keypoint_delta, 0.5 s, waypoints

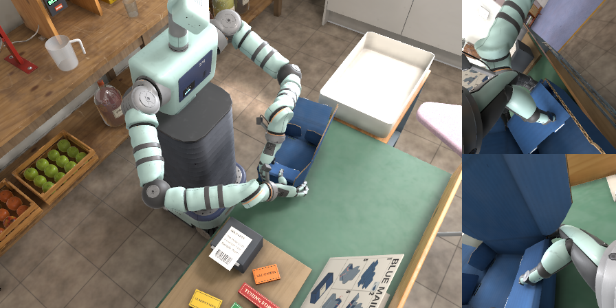R 143 1112 675, 34 42 84, 84 27 -48, 78, tips 11 -6 103, 17 79 106, 4 90 105. L 62 1113 714, 13 99 -6, 46 -1 89, 53, tips 13 -6 105, 18 -72 106, 4 -72 105. Base. Camera 1175, -5 82 57, 100 6 0

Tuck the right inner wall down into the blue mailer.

R519503474456445507456497540t501496500i500510498m500500500 L500501499503500504499500496t500500500i500500500m500500500 B500500500
